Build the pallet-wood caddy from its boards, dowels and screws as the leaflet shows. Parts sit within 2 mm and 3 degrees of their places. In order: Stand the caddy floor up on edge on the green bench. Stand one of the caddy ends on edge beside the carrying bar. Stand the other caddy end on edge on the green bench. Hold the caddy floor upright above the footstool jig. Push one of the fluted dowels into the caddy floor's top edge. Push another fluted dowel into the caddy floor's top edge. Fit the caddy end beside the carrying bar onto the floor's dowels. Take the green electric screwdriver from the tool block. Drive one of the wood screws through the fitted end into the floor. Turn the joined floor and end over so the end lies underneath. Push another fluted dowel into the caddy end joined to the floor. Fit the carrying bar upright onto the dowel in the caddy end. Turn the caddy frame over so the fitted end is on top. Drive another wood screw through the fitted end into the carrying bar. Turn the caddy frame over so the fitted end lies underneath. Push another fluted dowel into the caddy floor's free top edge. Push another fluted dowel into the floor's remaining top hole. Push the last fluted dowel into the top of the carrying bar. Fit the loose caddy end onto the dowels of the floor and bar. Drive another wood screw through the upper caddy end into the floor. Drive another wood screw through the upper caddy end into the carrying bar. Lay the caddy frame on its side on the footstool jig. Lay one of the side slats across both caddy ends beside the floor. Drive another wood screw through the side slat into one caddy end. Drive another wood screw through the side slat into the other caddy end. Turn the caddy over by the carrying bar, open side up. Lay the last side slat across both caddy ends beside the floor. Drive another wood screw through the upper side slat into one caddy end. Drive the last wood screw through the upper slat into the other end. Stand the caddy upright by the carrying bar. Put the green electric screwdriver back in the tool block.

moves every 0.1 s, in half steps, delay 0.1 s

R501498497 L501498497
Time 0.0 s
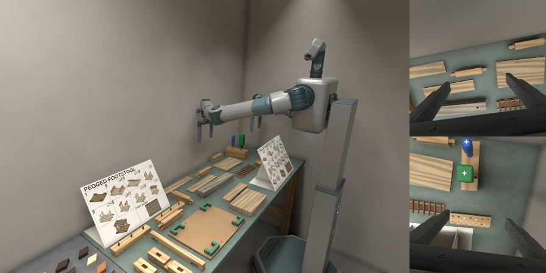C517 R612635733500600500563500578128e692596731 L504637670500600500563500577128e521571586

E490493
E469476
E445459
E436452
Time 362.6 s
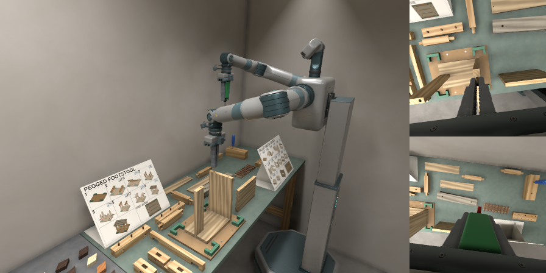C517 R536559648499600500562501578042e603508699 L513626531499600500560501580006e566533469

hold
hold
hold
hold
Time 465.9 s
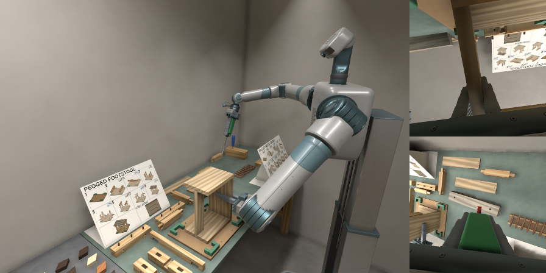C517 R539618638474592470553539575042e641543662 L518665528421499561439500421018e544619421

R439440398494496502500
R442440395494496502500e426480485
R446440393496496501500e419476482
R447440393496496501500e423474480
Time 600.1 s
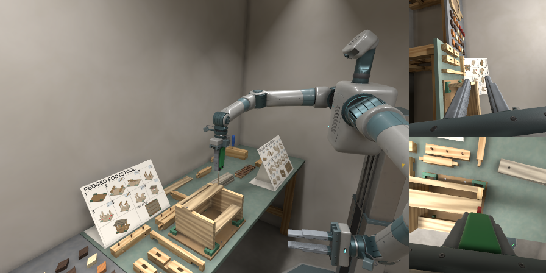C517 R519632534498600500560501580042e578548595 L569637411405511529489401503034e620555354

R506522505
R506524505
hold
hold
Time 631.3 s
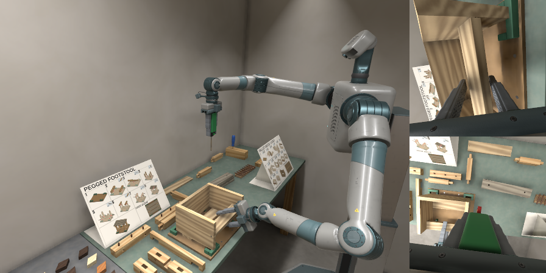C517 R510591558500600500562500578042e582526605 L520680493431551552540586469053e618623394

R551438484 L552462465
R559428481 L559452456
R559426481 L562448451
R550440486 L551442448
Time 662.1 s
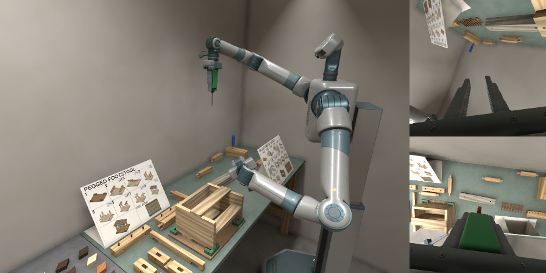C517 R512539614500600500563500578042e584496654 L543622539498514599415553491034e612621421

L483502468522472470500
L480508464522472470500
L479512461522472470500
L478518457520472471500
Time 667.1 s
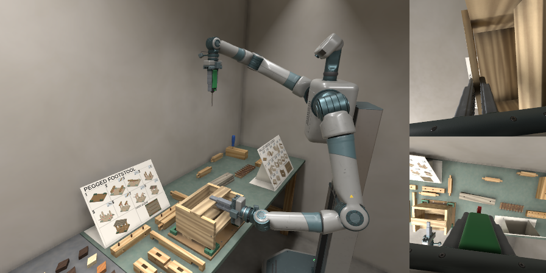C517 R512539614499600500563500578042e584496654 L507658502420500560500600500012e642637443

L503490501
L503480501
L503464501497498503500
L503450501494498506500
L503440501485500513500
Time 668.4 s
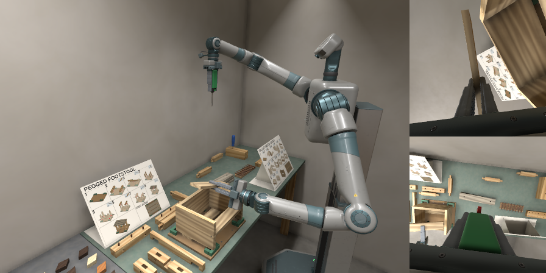C517 R512540614500600500563500578042e584496654 L506636503419500559476591467012e637628427

L499482504467502527500
L499490504467500527500
L499494504466500525500
L497496505464500526500
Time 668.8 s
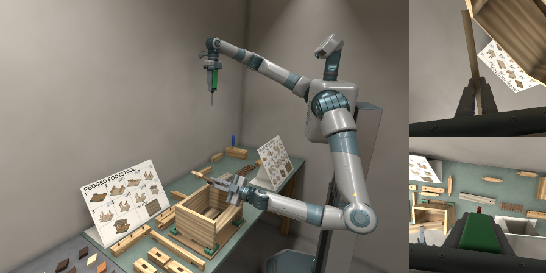C517 R512539613500600500563500578042e584496654 L505633504420500560460575447012e635627425

L497498505464500526500
L497498505464500526500e496508514
L499498504466500525500
L499496504466500525500
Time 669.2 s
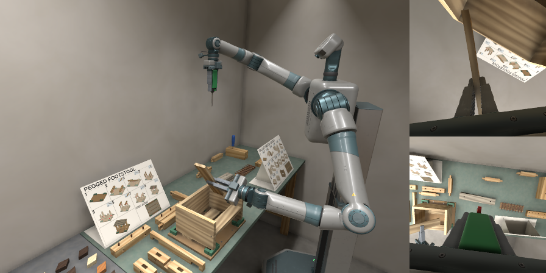C517 R512539613499600500563500578042e584496654 L504633505420500560451558434012e634627426

L499498504465500528500
L497496505465500528500
L497498505467500527500
L497496505466500525500e492506507
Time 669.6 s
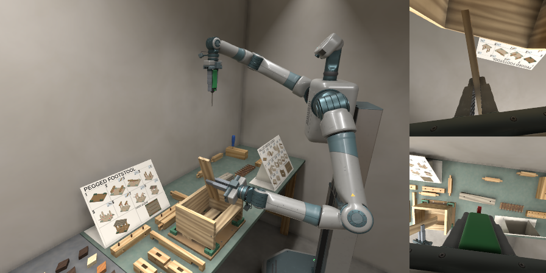C517 R512539614499600500563500578042e584496654 L504633505420500560444534425012e635630430

L499498504466500525500
L499496504464500526500
L499498504464500526500
L497496505464500526500
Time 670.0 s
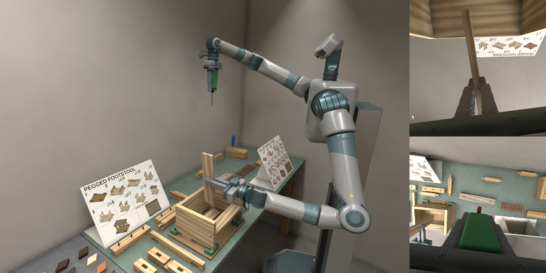C517 R512540614500600500563500578042e584496654 L502633506420500560440505420012e635632432

L498498507467500527500
L497498505467500527500
L499498504467500527500
L499496504464500526500
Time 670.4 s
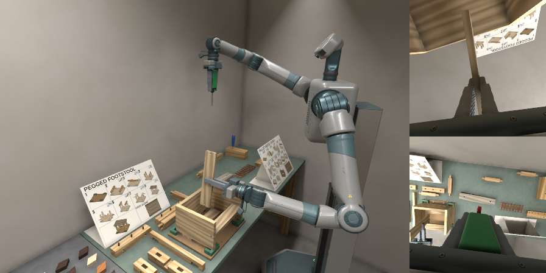C517 R512539613499600500563500578042e584496654 L502633507420500560441482421012e635633435

L499496504464500526500
L497496505464500526500
L497498503466500525500
L497498505466500525500
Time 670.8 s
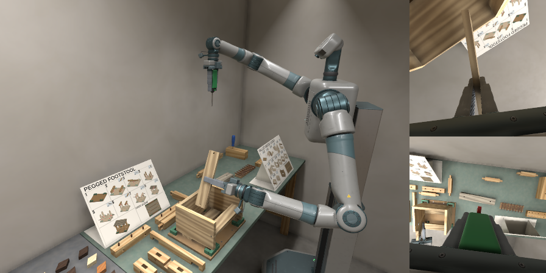C517 R512539614499600500563500578042e584496654 L501632507420500560446457428012e635634436

L499498504467500527500
L499496504465500528500
L499496504465500528500
L497496505464500526500
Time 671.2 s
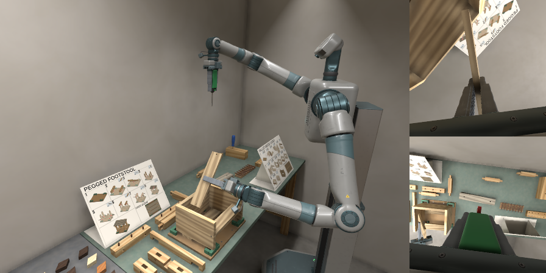C517 R512540614499600500563500578042e584496654 L500633508420500560456432441012e634635438

L497500505466500525500
L497506505466500525500
L497514505464500526500
L499526504465500528500
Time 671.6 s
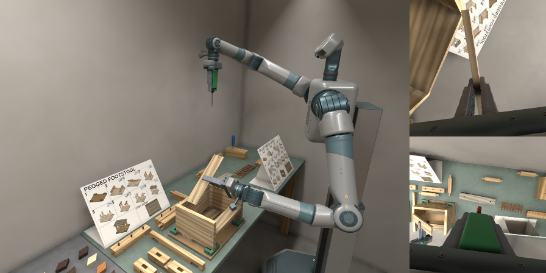C517 R512539614499600500563500578042e584496654 L499633509420500560467417455012e633636439

L499536504465500528500
L499544504467500527500
L497548505466498525500
L497552505464498524500
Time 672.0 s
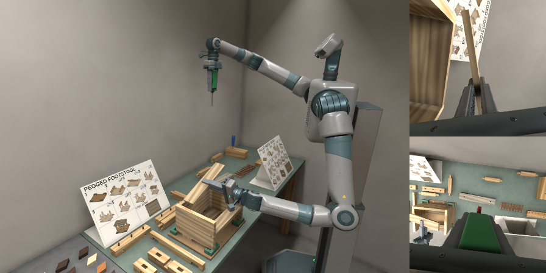C517 R512539614499600500563500578042e584496654 L498640509420499560483404477012e635641450

L497552505466498524500
L499550503467500515500
L499546503470500505500
L500536500475500495500
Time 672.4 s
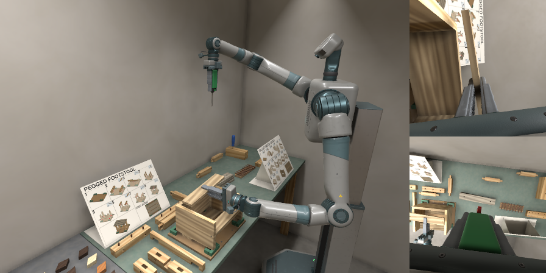C517 R512540614499600500563500578042e584496654 L497648510420501559495400494012e636643456

L502524499483498493500
L502512499
L503504501497500497500
L503498501
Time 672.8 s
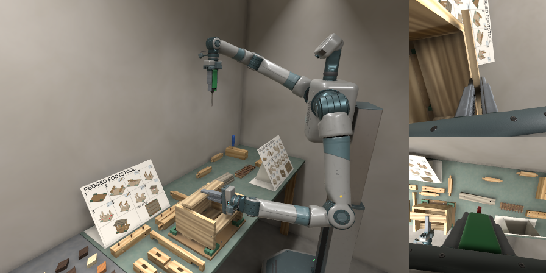C517 R512539613499600500563500578042e584496654 L497654510419510558492401506012e634641450

hold
hold
L504500501
L502502499
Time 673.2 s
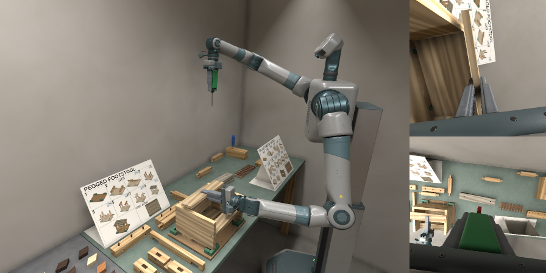C517 R512540614499600500563500578042e584496654 L497654510420511559491401506012e634640449

L501508497
L501512497
L501512497
L501510497
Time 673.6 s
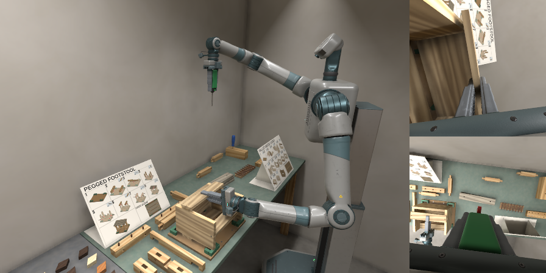C517 R512539614499600500563500578042e584496654 L497656510420511559491401506012e634641451

hold
hold
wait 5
L504498499
hold
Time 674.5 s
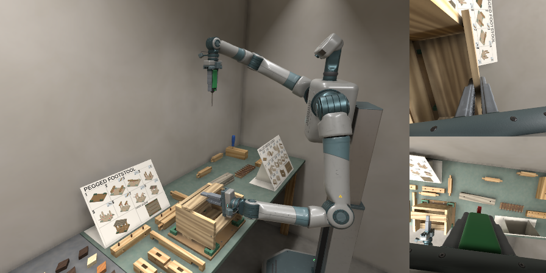C517 R512539614499600500563500578042e584496654 L497657509420511559491401506012e634641451

hold
hold
R515506508 L503498501498500501514
R527518519
R549538535 L503498501
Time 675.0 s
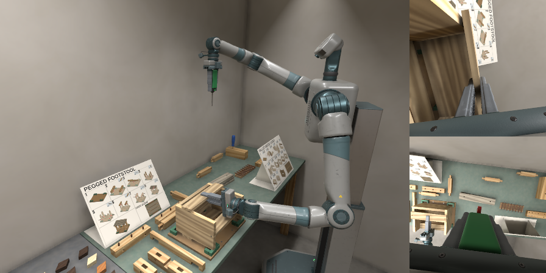C517 R513540614499600500563500578042e585496656 L497657509420511558491401507026e634641451

R566556548 L503498501500500500508
R580570559 L504500501
R587574563 L508500499
R589576562e565544591 L518500490
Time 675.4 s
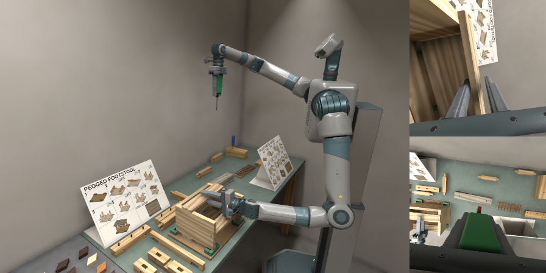C517 R523551622499600500563501578042e594503672 L497657509420511558491401507034e634641451

R589576562e569544585 L531496480
R588578560499498498500e571544578 L546486466
R588578560 L556470459
R586576561 L558450458501500502500
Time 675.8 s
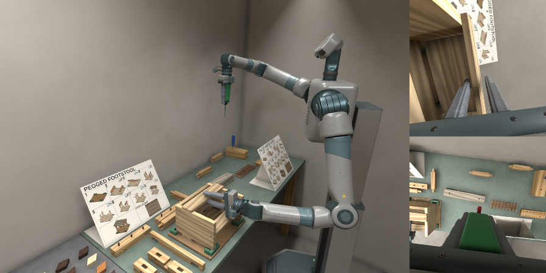C517 R536563632499600500562501578042e603509684 L501657506420512558491401507034e638640449

R586576561 L554432464
R586578561 L547420468
R585578563 L541418470e523454428
R585578561 L533432477e518462444
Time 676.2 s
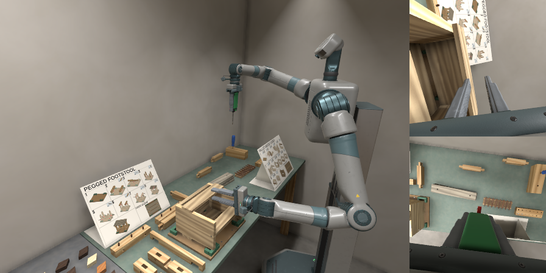C517 R551577643499600500562501579042e618518696 L510647500420511558491401507034e647635439

R586578561 L524450484e512476467
R586578561 L514472491
R586578561502498499500
R586576561
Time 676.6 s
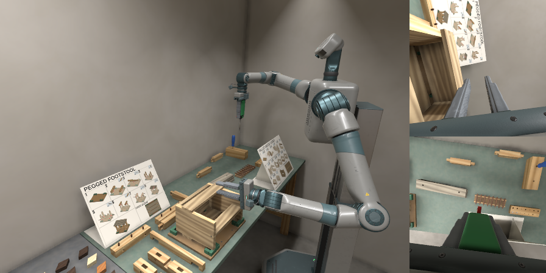C517 R566592654499600500562501579042e634527705 L515638497420511558491401507034e650629431

R586576561
R586576561e607536520
R586578559e608534516
R586578559e604532509
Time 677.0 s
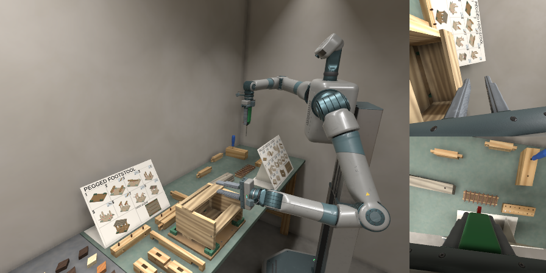C517 R582608666499600500561500579042e657536711 L515637497420511558492401507034e650630431

R586576559
R586576561
R586578561
R586578561
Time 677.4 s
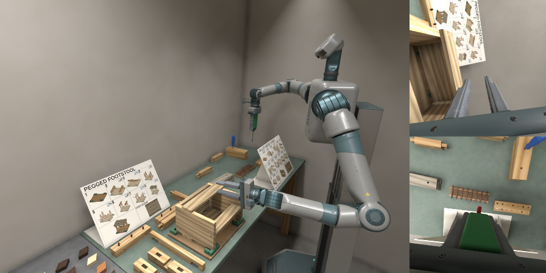C517 R597622677499600500561500579042e676542711 L515637497420511558492401507034e650630431

R584576559
R584576559502498499500
R584576559
R580576554
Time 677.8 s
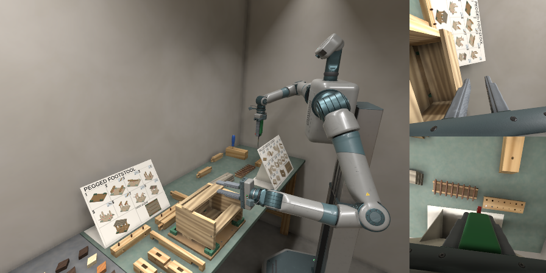C517 R609635687500600500561500579042e688544709 L515637497420511558492401507034e650630431

R570574549
R551570534
R531564519
R515548508
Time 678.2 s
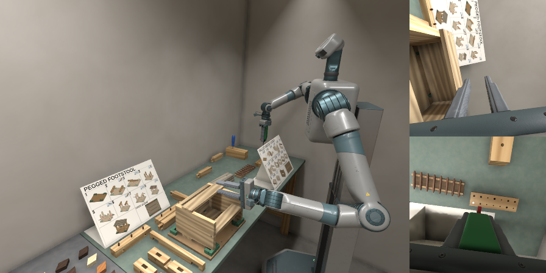C517 R622650696500600500560500580042e697545707 L515637497420511558492401507034e650630431

R506532500
R501516497
hold
hold
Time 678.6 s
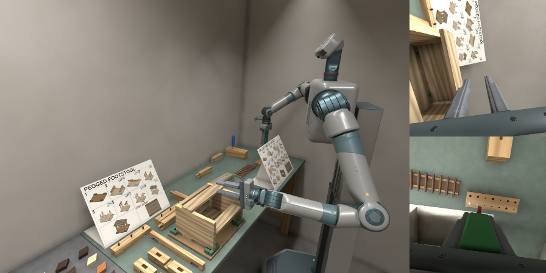C517 R623657697500600500560500580042e695545708 L515637497420511558492401507034e650630431

hold
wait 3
L501500496
R499494498 L500500494
hold
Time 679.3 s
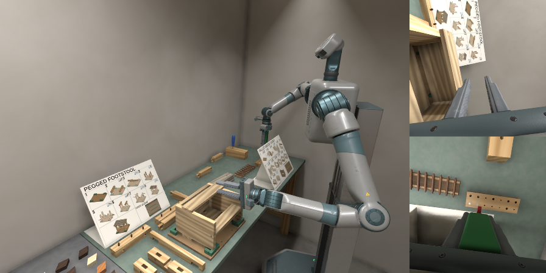C517 R623657697500600500560500580042e695545708 L515637497420511558492401507034e650630431

hold
hold
R501502497
R501508497
R501522497
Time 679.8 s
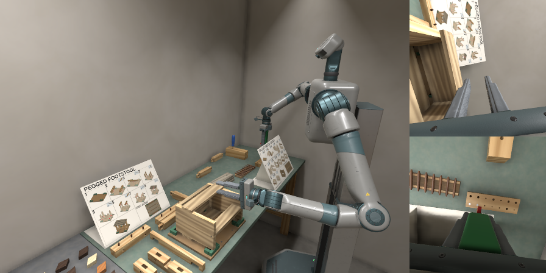C517 R623657697500600500560500580042e695545708 L515637496420511558492401507034e650630431

R499530498
R499536496
R499536496
R499530496501500502500
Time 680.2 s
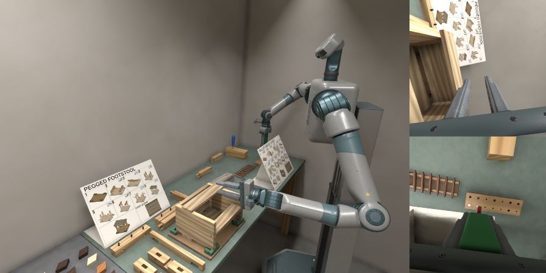C517 R623664697500600500560500580042e690547709 L515637496420511558492401507034e650630431

R499524498
R501518497
R501514497
R501508497
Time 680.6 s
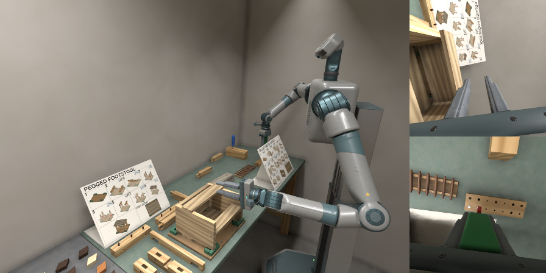C517 R622668697499600500560500580042e688548709 L515637496420511558492401507034e650630431

R499506498
hold
R499506496
R501506496
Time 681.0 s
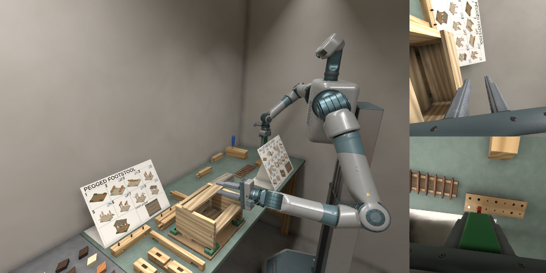C517 R622669697500600501560500580042e687548709 L515637496420511558492401507034e650630431

R505502496
R508502499
R507502502
R503502503
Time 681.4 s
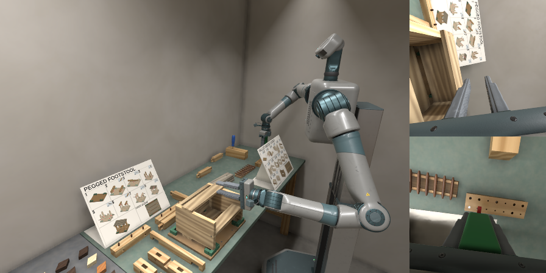C517 R623669697499600501560500580042e688548709 L515637496420511558492401507034e650630431

R499502504
R500500500
R499498498
R501494497
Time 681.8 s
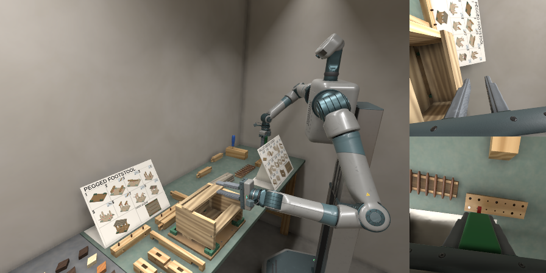C517 R622669697499600500560501580042e688548709 L515637496420511558492401507034e650630431

R503488497
R504482499
R503476497
R501476497
